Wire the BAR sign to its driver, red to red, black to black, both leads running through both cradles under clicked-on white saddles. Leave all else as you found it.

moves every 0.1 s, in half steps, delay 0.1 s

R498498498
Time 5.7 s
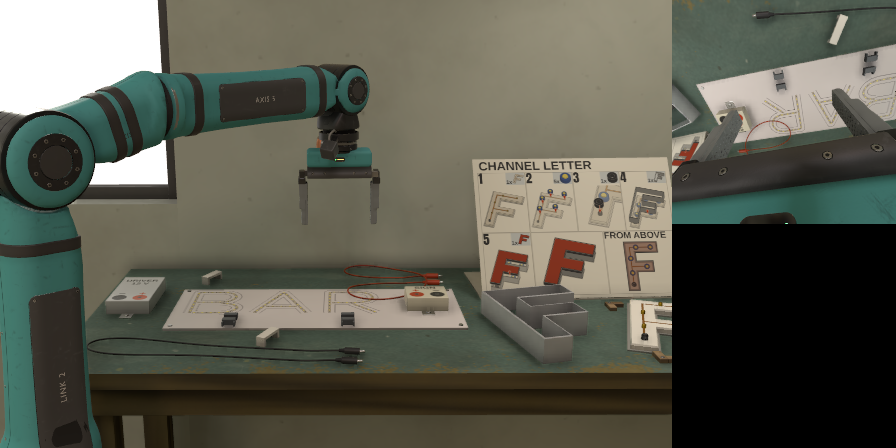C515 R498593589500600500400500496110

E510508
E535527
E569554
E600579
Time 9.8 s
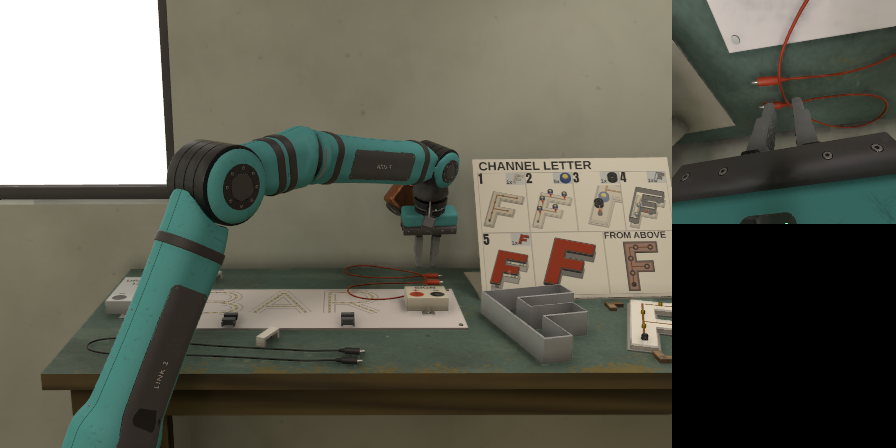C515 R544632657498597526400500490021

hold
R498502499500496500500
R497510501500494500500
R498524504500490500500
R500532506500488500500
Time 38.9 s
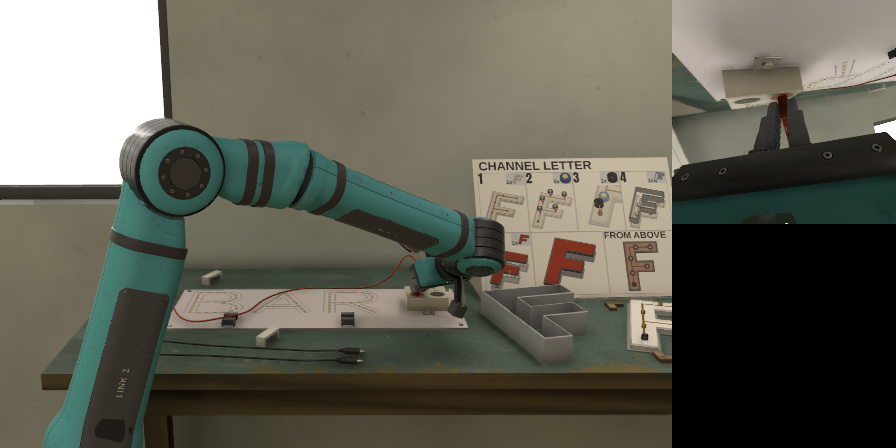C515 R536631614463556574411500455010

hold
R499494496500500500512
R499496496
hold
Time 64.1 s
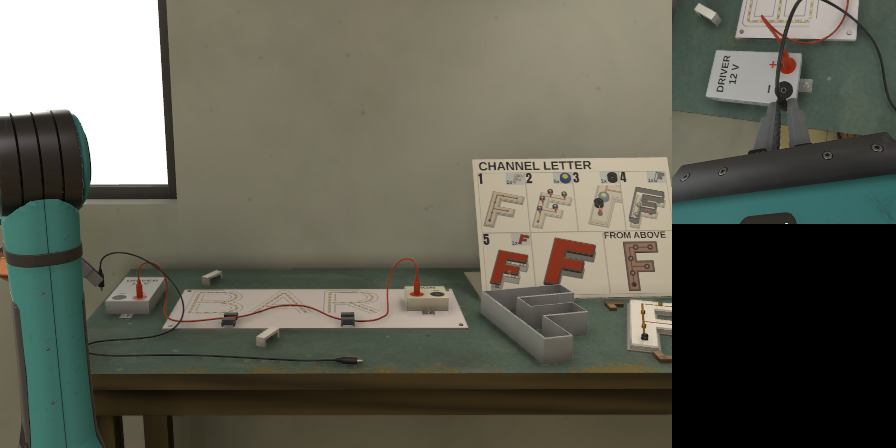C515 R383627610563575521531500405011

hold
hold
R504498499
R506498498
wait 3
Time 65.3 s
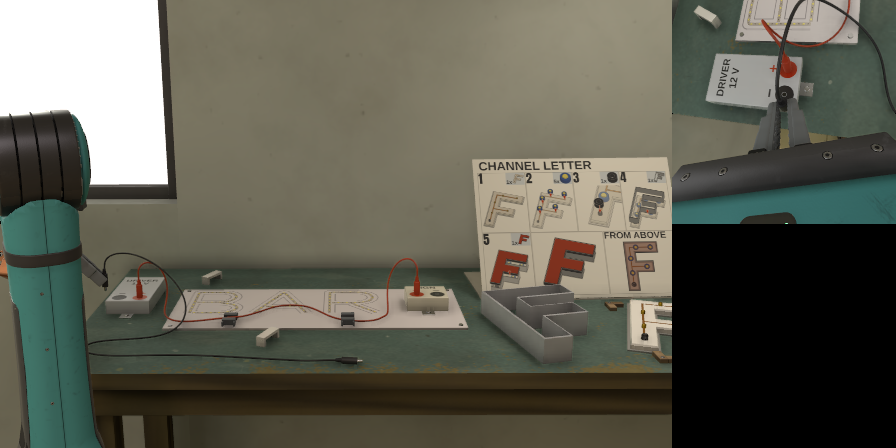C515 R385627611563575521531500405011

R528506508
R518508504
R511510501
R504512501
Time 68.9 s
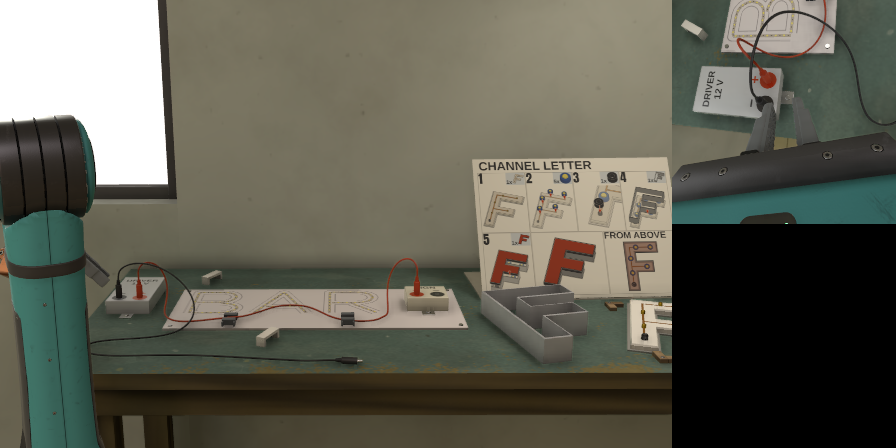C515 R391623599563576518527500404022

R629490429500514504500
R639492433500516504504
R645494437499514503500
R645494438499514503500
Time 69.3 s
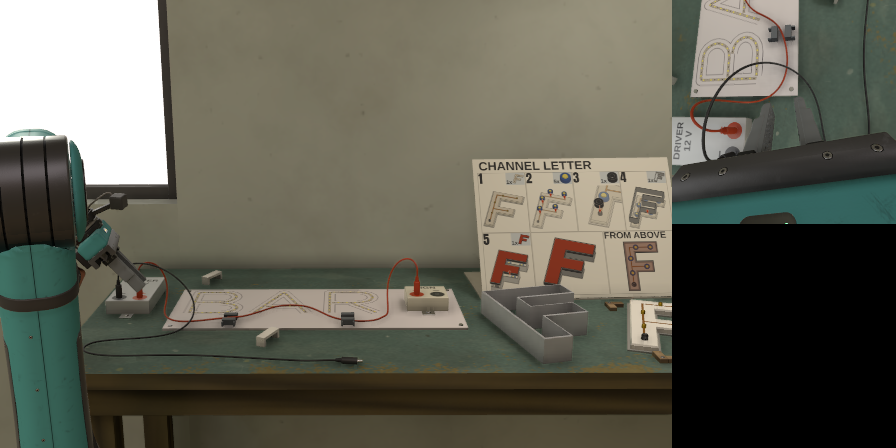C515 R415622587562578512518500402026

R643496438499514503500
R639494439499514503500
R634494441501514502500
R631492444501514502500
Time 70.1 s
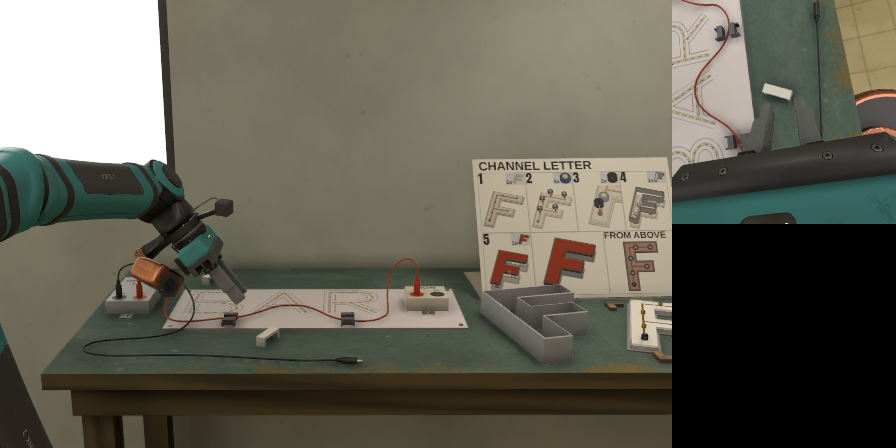C515 R462621568560580502503501400026

R621496449499512503500
R625502446499512503500
R628508447498514501500
R624528447500514500500
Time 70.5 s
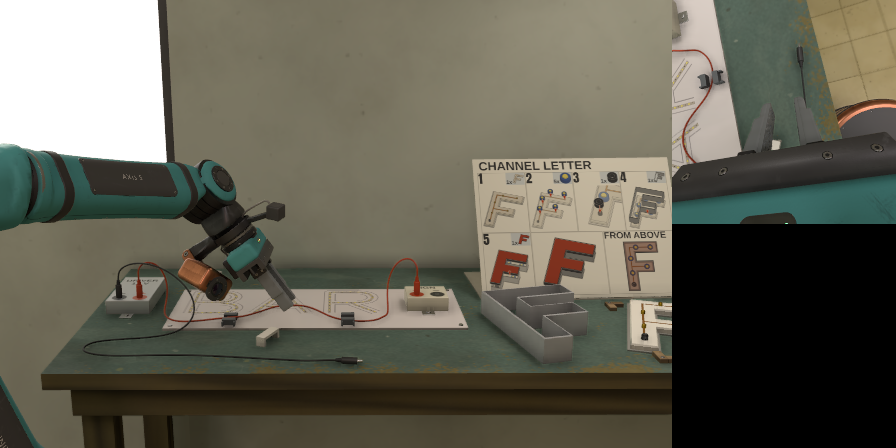C515 R483621558558582498495500400026

R614550452500514500500
R593560460500512500500
R566552471500508500500
R539534484500504500500
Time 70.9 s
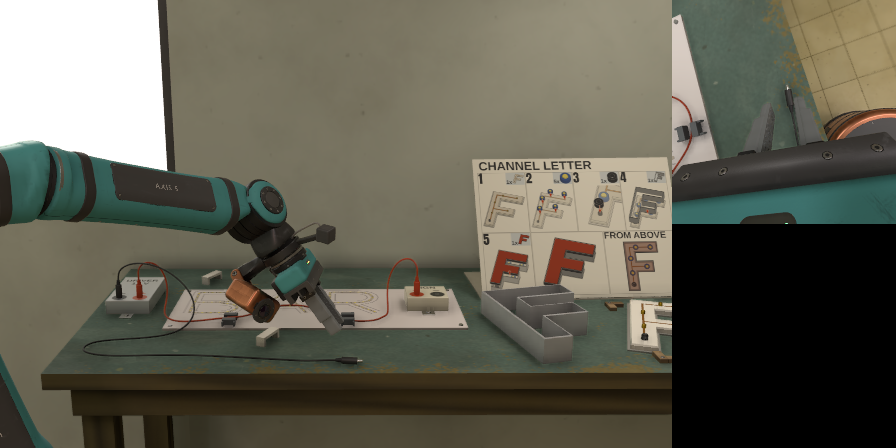C515 R501630551557582494488501401026

R516516492500502500500
R506504498
hold
hold
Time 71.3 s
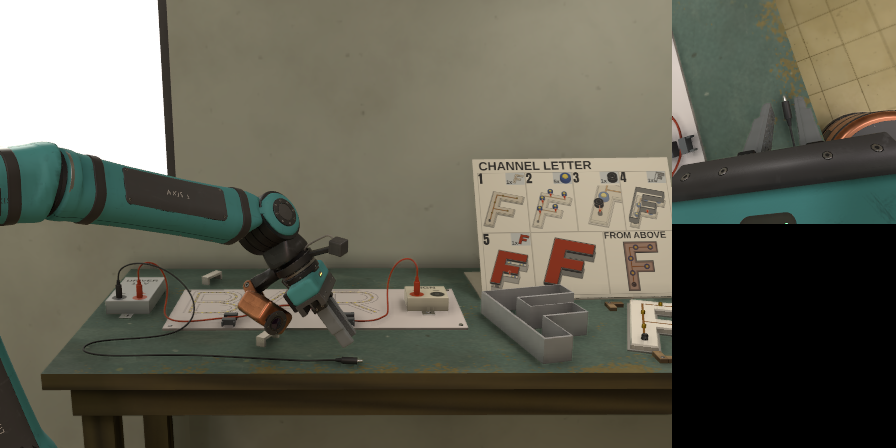C515 R503632550557582493487500401026

hold
hold
hold
R497498497
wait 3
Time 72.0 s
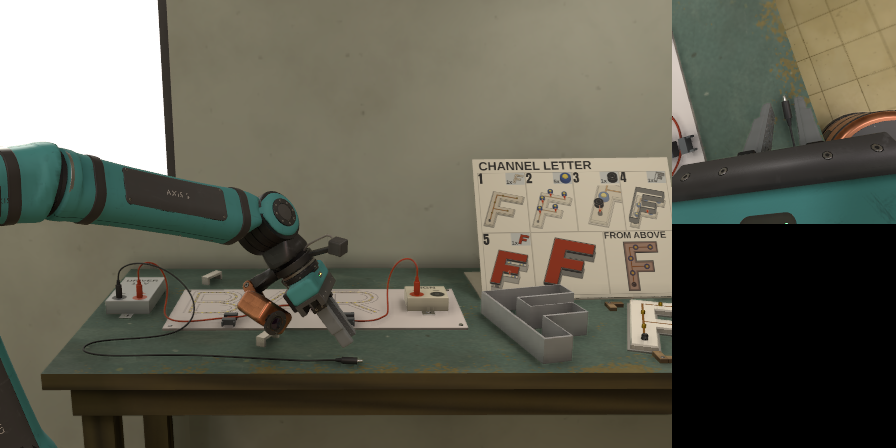C515 R503632550557582493487500401026

R500506500
R500514500
R500526500
R499532498
R499532498
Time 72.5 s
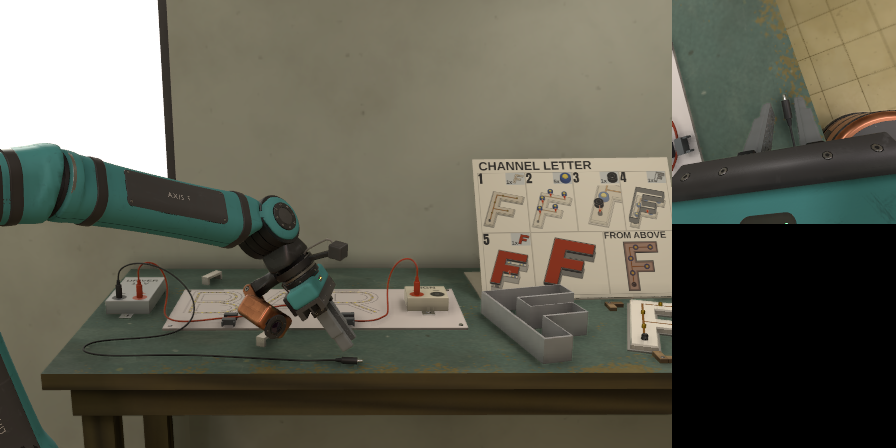C515 R503635551557582493487500401026

R499528498
R499520498
R500512497
hold
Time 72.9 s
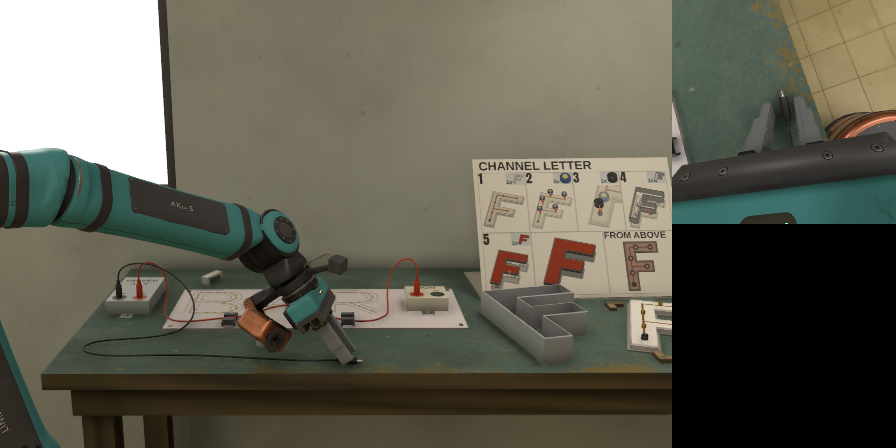C515 R503641551557582493487500401026

hold
hold
R499498498500500500474
hold
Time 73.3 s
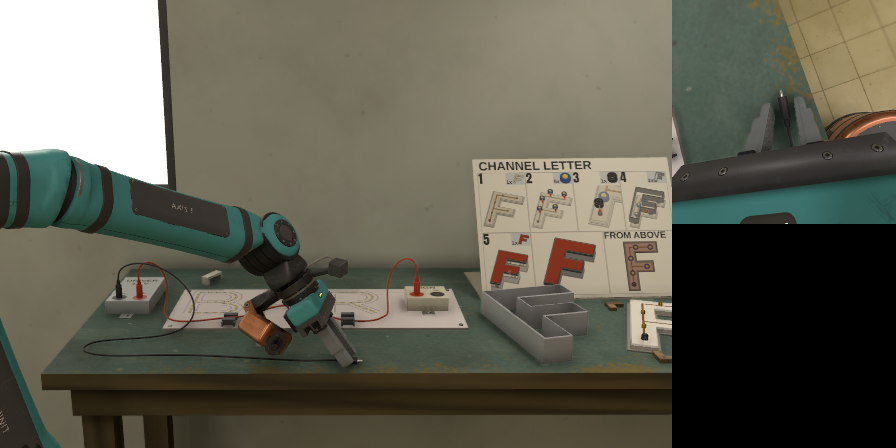C515 R503641551557582493487500401018

hold
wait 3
R500484500500504506500
R500468500500508513500
R504446505505516525500
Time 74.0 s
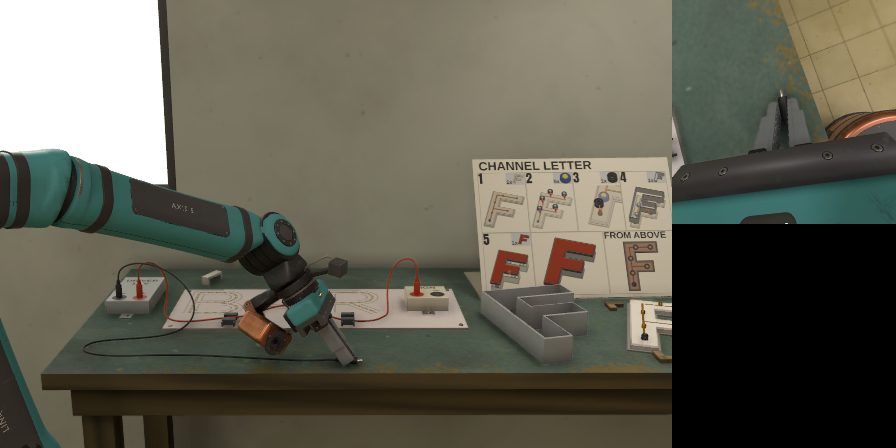C515 R503640551555583492486500401011

R510434512509522535500
R523442530511528541500
R534460547511530545500
R545480562514530546500
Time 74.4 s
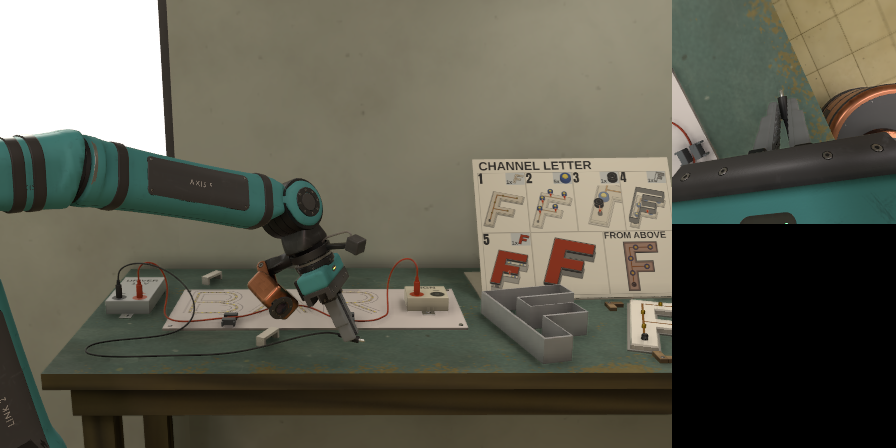C515 R505630554536593490472501404011

R550488570517530545500
R552494573521530544500
R552494574523532543500
R551496574525530541500
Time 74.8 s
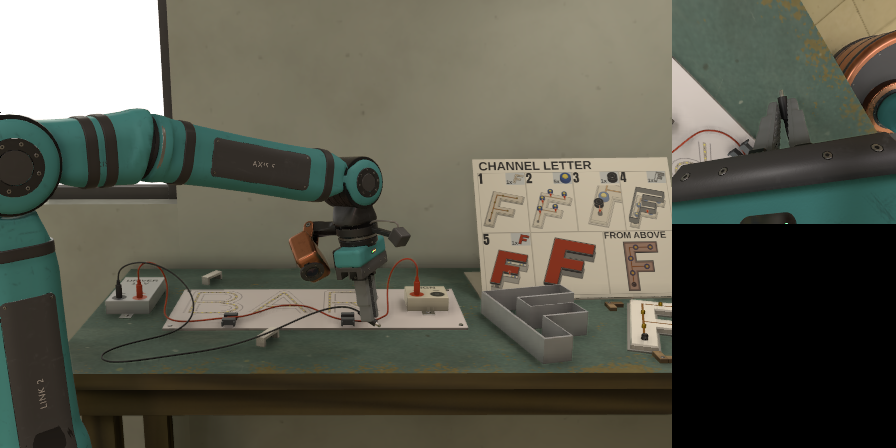C515 R514628567507600496455500411011

R552494574527530540500
R550494573529530539500
R551494573531532538500
R550496574532532536500
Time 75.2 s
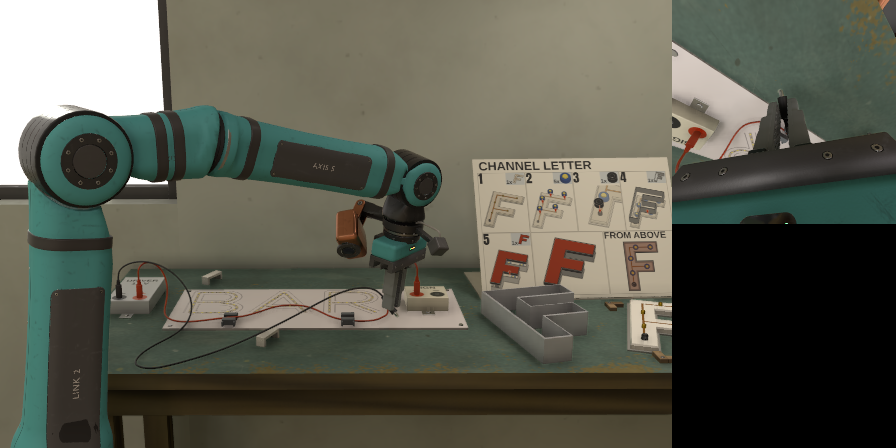C515 R523627580483598513438500421011

R550496574535530535500
R550496575537530533500
R549494573537532531500
R550494573538532529500
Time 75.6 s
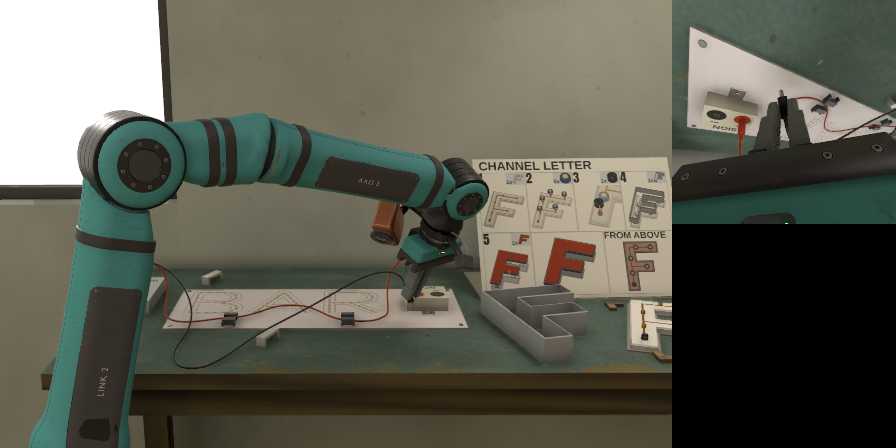C515 R532627594467587537425500434011

R549494574541532526500
R547496572540530524500
R545494567540528522500
R535494553532524516500
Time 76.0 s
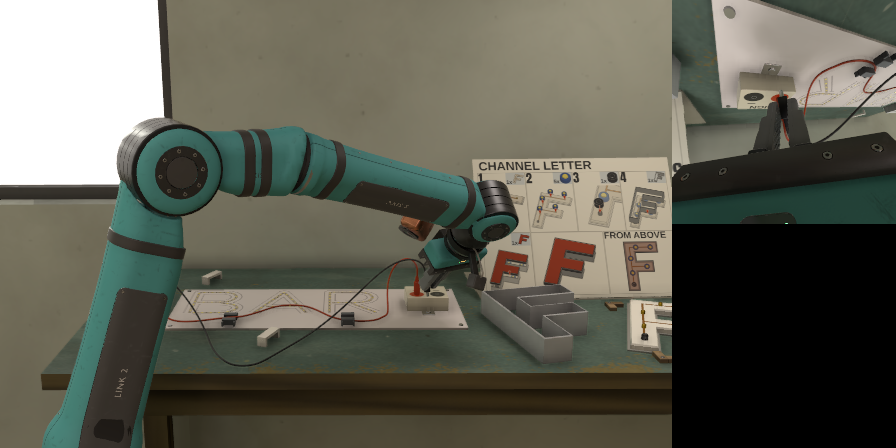C515 R541627607464569562414500450011

R525496538523518510500
R512496519515510505500
hold
hold
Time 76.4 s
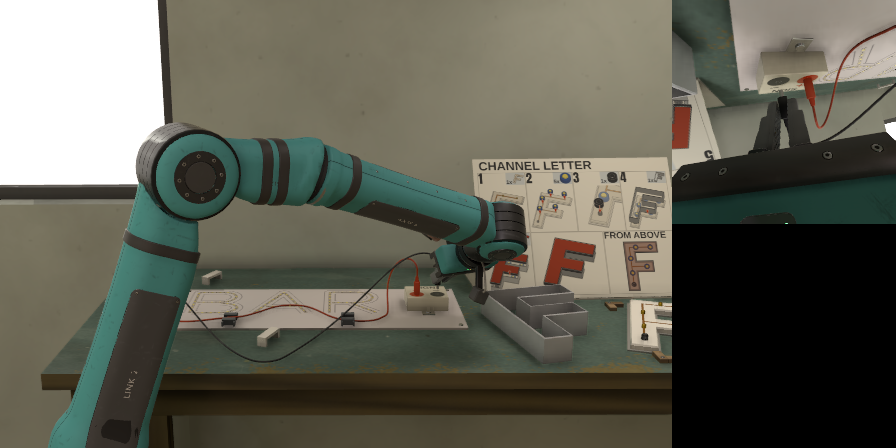C515 R546626614466558574409500458011

hold
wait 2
R495496498
hold
hold
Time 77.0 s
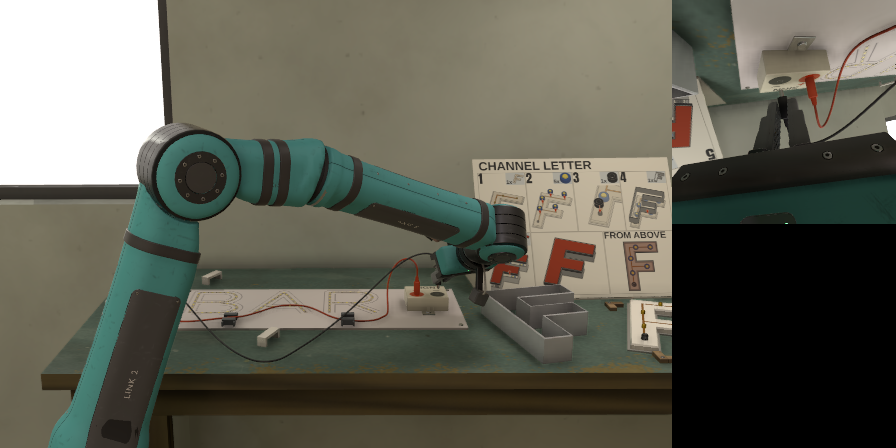C515 R546626614466557575409500458011

R497496499
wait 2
R499498498
R499502498
R499506498
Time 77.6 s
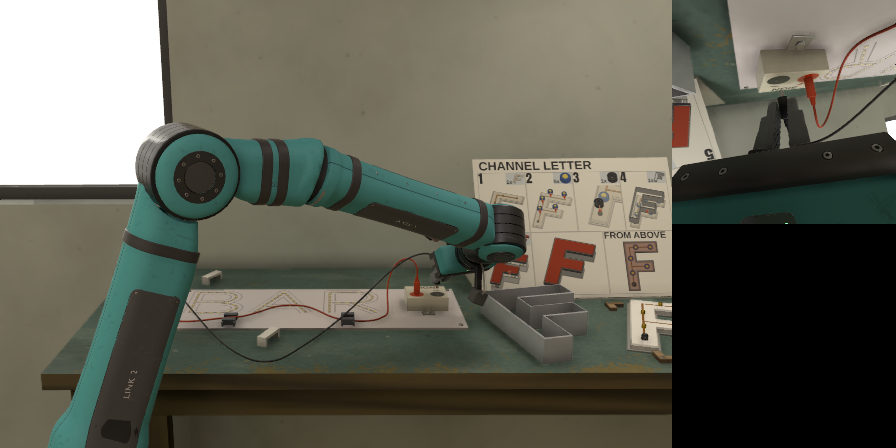C515 R546626614466557575409500458011

R499508498501500502500
R499510498
R499512498
R497516499
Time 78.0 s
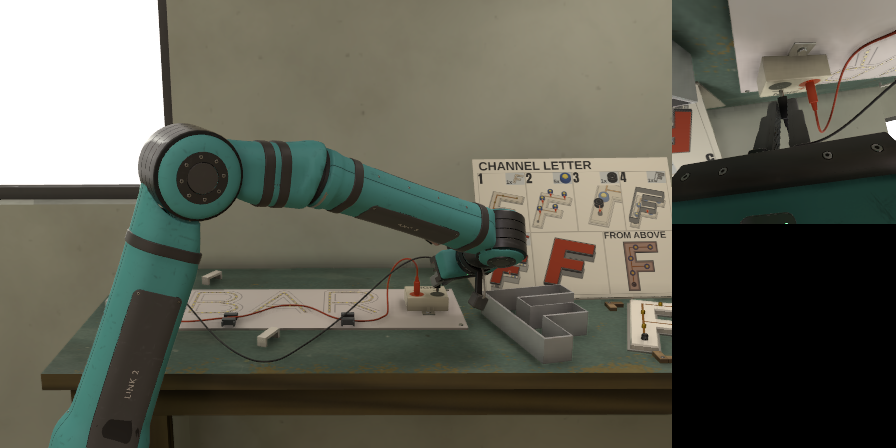C515 R546629614466557575409500458011

R497518497
R497520497
R499522498
R499522498
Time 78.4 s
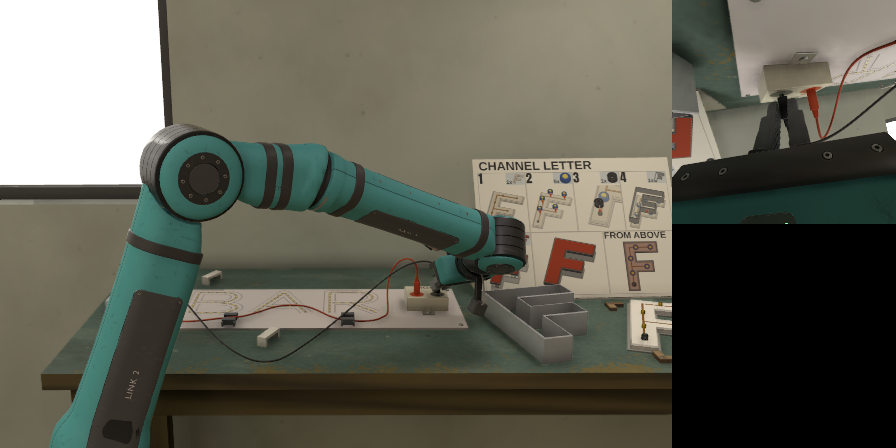C515 R546631614466556576409500459011

R497518499
R497516499
hold
hold
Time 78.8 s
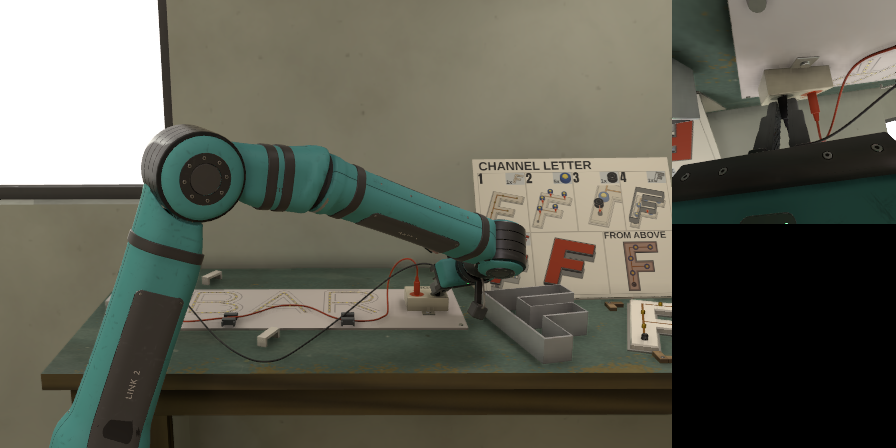C515 R546631614465555576409500459011

R497510499
R497504499
R497498499
R497494499
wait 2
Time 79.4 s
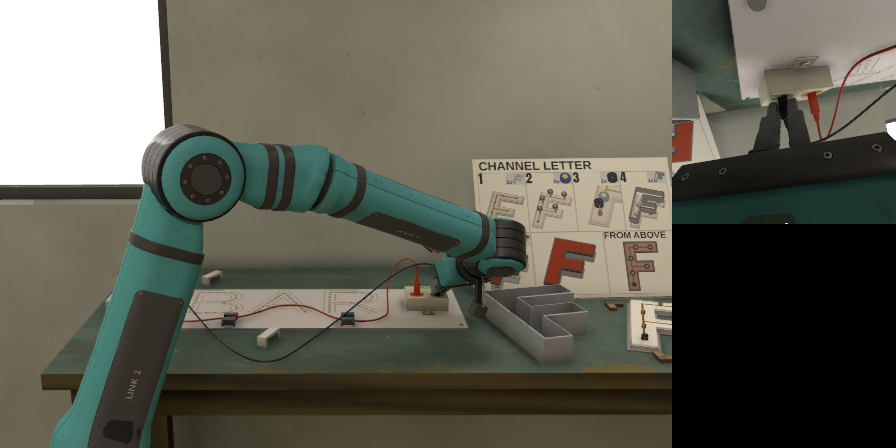C515 R546631614465557575409499458011

R498494496502500499511
R498496496
R498498496
R497500499
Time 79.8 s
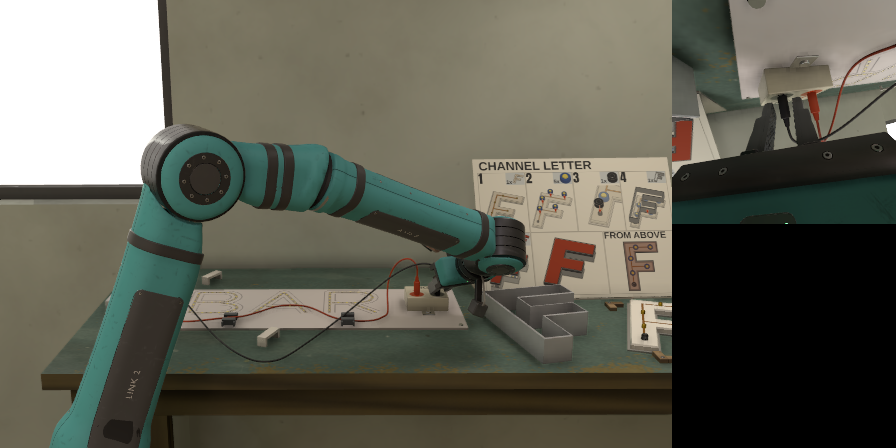C515 R546631614466557575409500458022

hold
hold
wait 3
R503490490
R506480482
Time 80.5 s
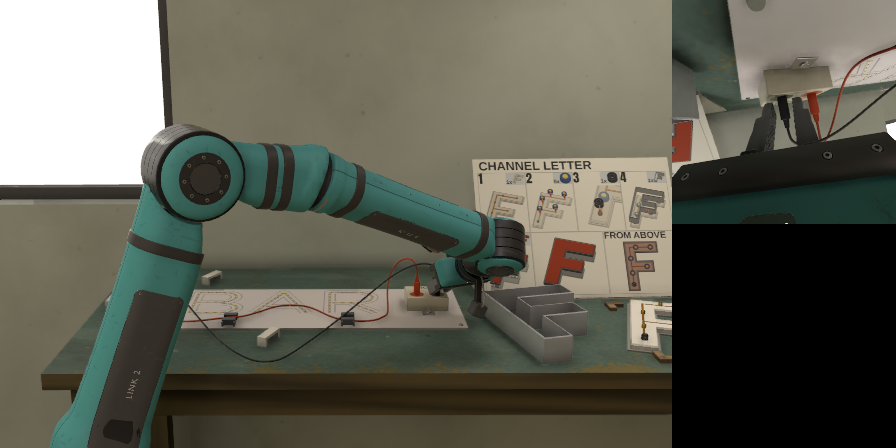C515 R546632614466557575409500458022

R511468463495504498500
R510458446490512496500
R496456428477526492500
R472460418466540487500
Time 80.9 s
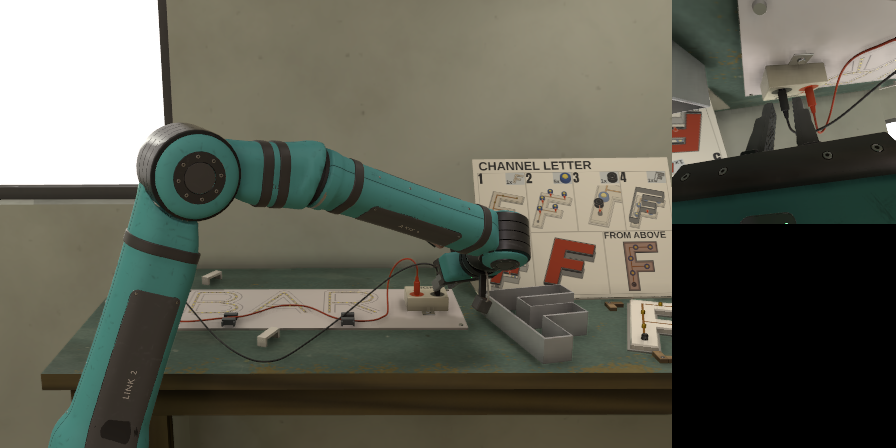C515 R548626607469560574407499462022

R435476426453552488500
R403490441444558491500
R381506458441562494500
R371514468441562500500
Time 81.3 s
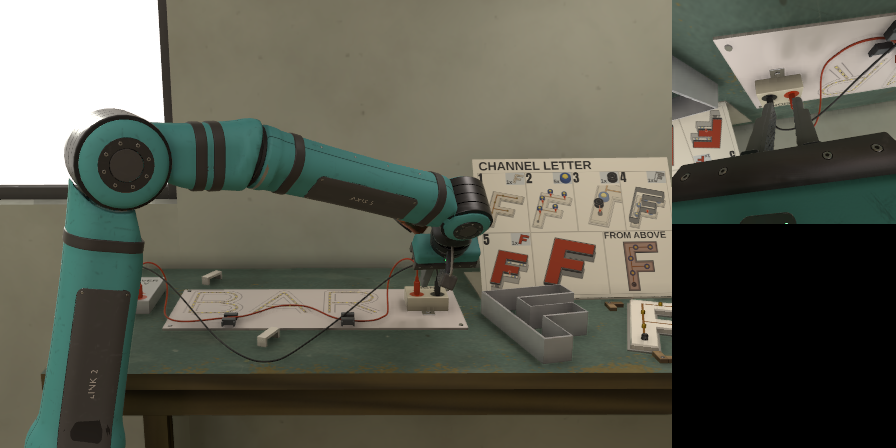C515 R536623595494581559400498493022

R366520473442562504500
R366522476444562512500
R368524476446560517500
R374526476450558520500
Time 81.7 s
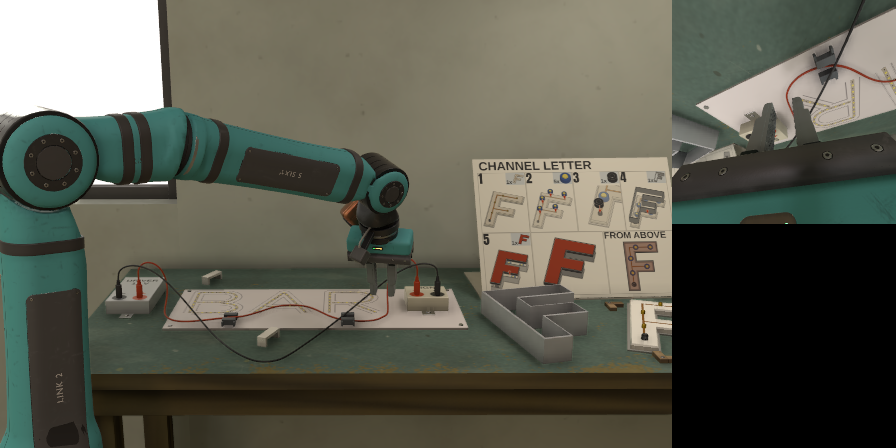C515 R512627591508596526405499531022

R396524480460548518500
R423518484469536517500
R456508489483520512500
hold
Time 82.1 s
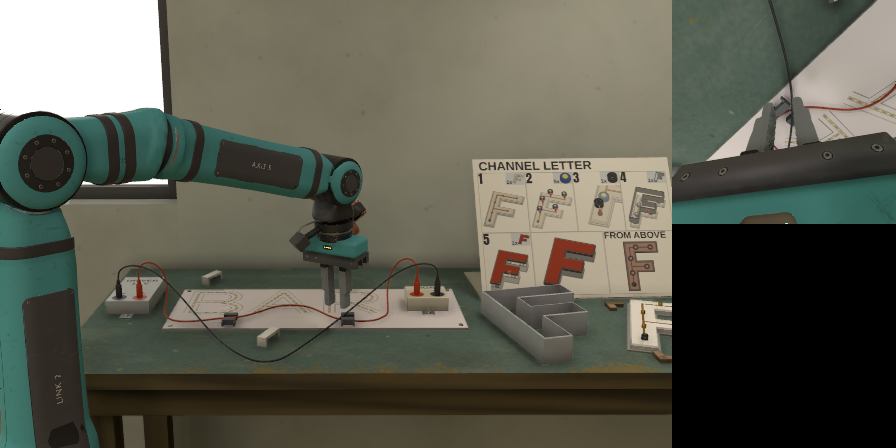C515 R495632588502600502417500556022

R493500497
R497498500
R497498500500500500500
hold
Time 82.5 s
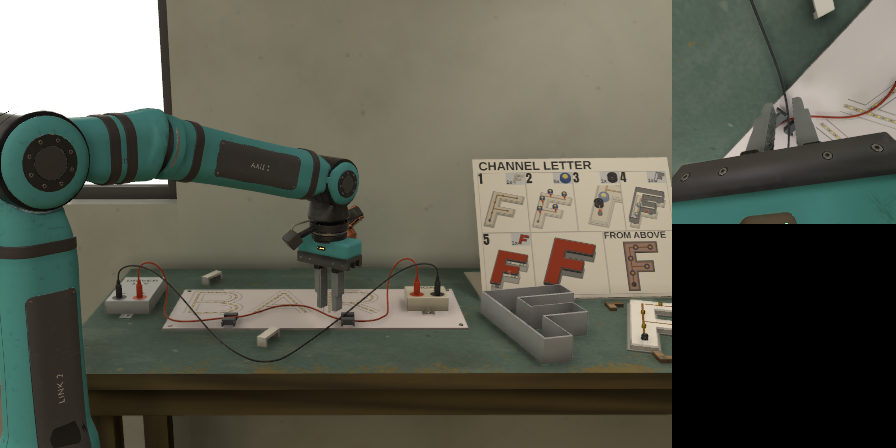C515 R494632588500600500418500558022

R499498498
R499504498
R499512498
R499524498
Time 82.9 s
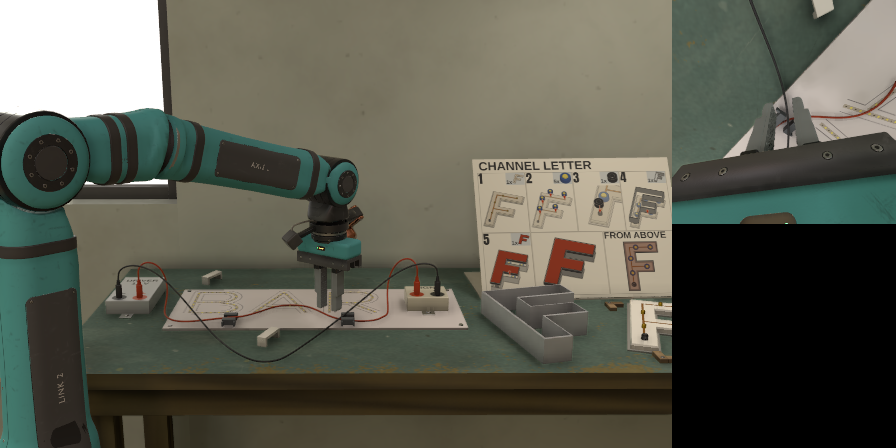C515 R494633588500600500418500558022

R499532498
R499534498
R497532500
R497522500
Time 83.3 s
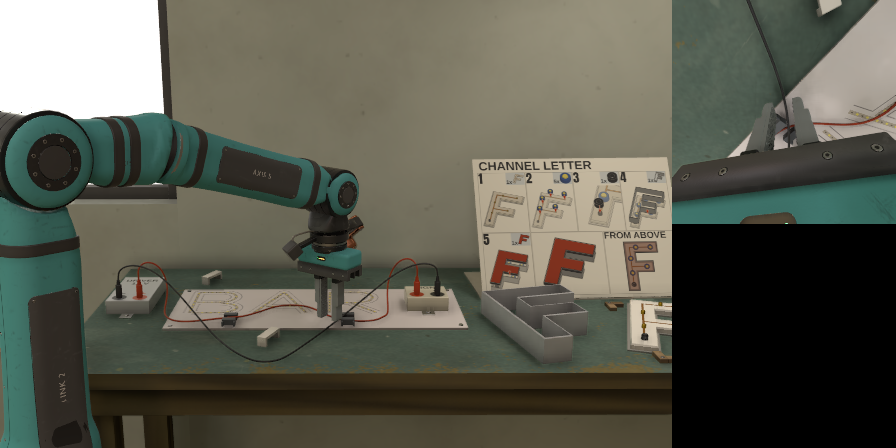C515 R494638588500600500418500558022

R498514497
R498506497
hold
hold
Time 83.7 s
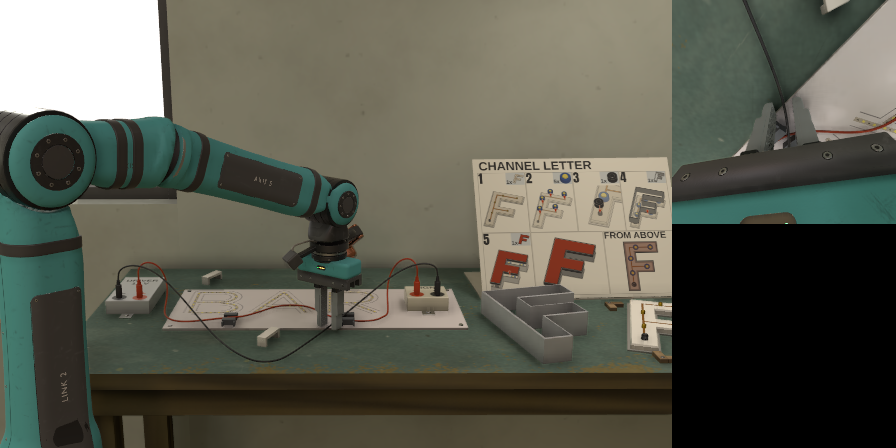C515 R494641588500600500418500558022

R499498498500500500478
hold
hold
hold
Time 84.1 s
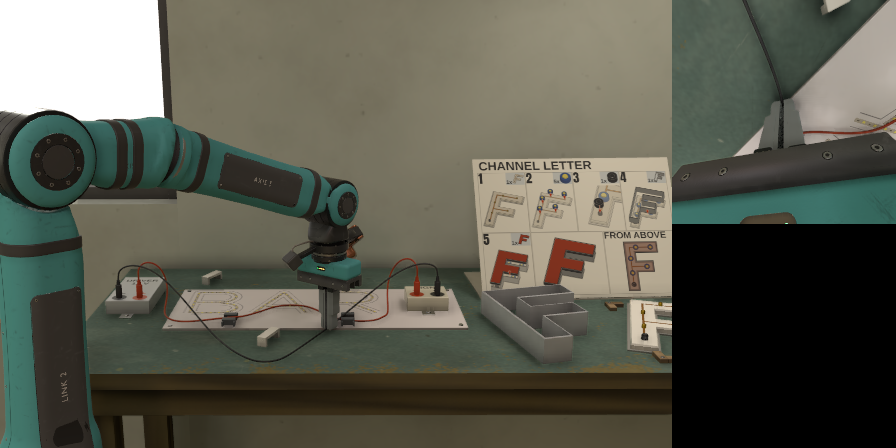C515 R494641588500600500418500558002

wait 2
R499492498505508494500
R499486498513520488500
R498474501524538478500
R499468506531552468500
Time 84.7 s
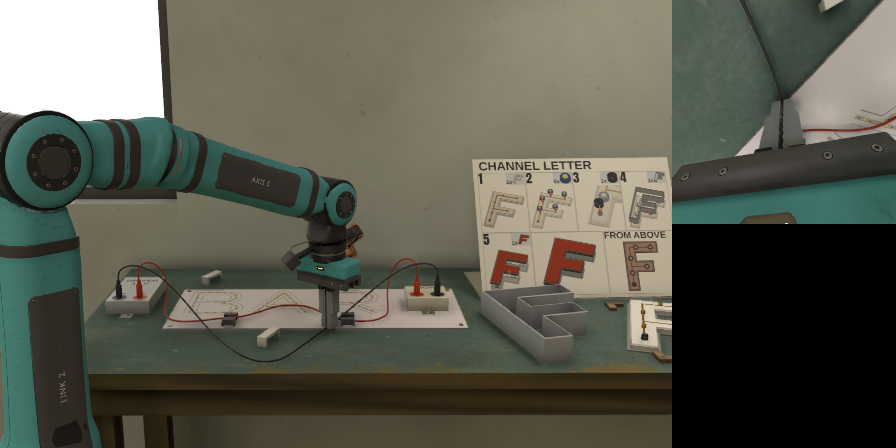C515 R494640588504600504423501564002

R501472514534562458500
R504480525532566453500
R510488535527562454500
R515494541523558456500
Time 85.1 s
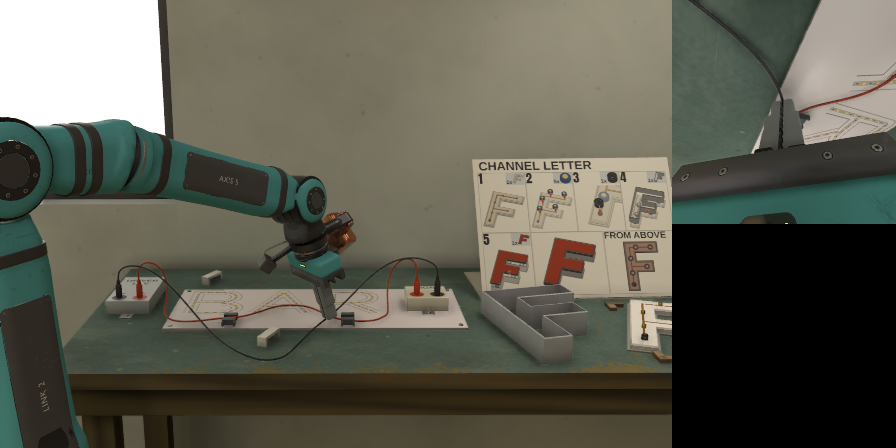C515 R494636591532593516452501588002

R525498536516544466500
R535502525510528475500
R546502511505514487500
R554500504
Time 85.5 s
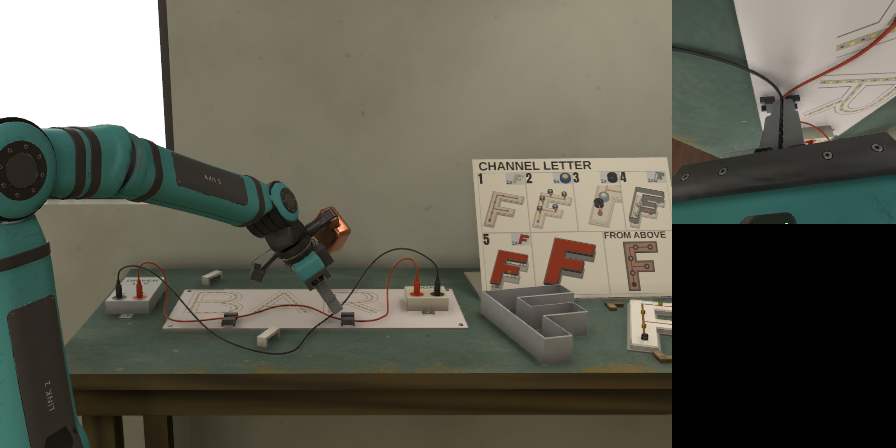C515 R499636597553584513476500597002

R555498502499498504500
R554500504496492515500
R547504510490484532500
R538508513484478549500
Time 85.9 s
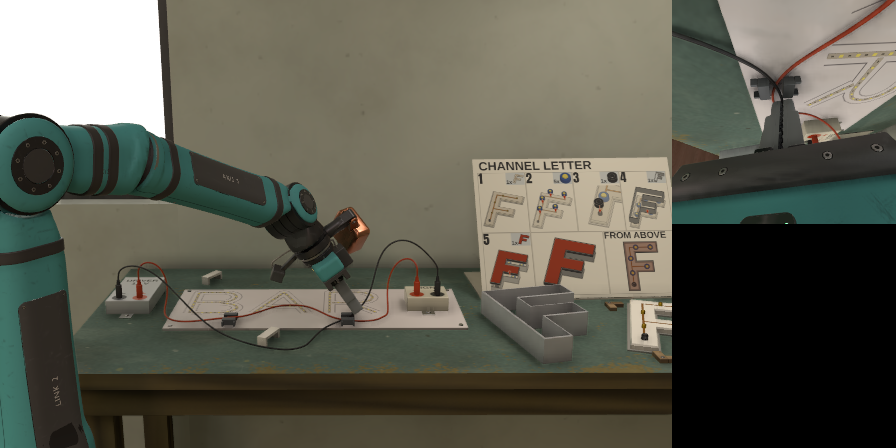C515 R509637598549586513474500597002

R531512517478472560500
R526512516476470562500
R520508514478472555500
R514504508482480541500
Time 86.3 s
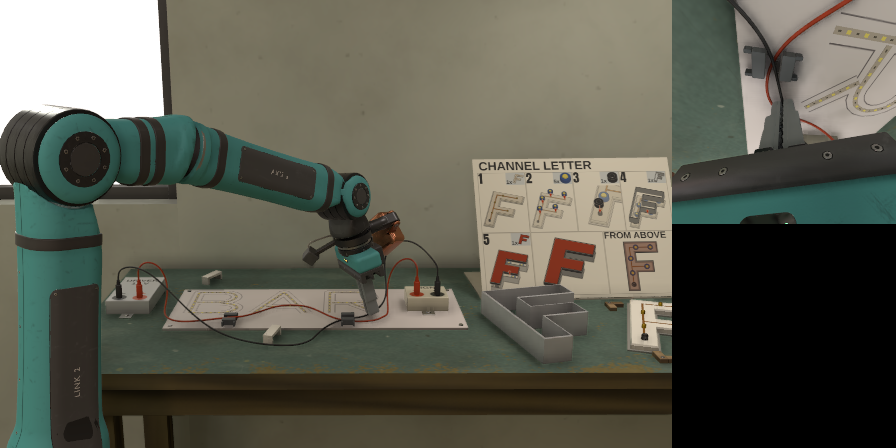C515 R515639601515599506458501591002

R505500503489488524500
hold
hold
hold
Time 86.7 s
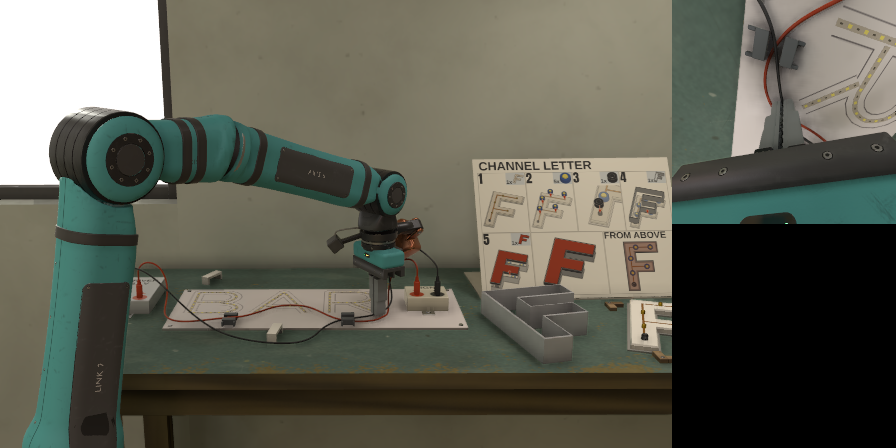C515 R516640602500600500451500587002

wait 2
R497498501500484500540
R494496503500468500540
R490496506500456500540
R488496507500456500540
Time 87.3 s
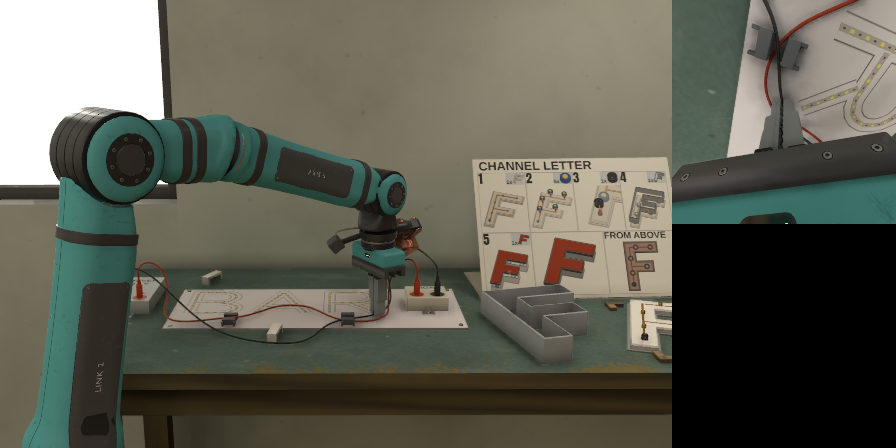C515 R516640602500600500442500581002

R492498504502470501540
R496498502501486501540
R499498499500496500533
R497496497500500500500
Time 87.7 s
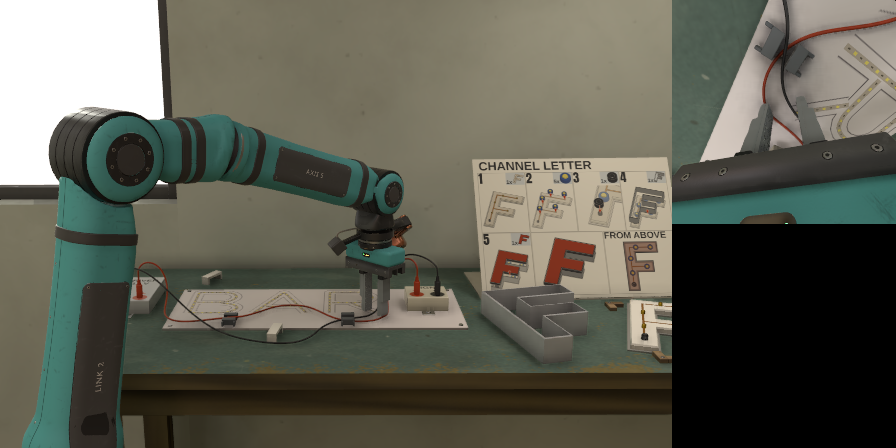C515 R515640603500600500429500570051

hold
hold
hold
R497492497
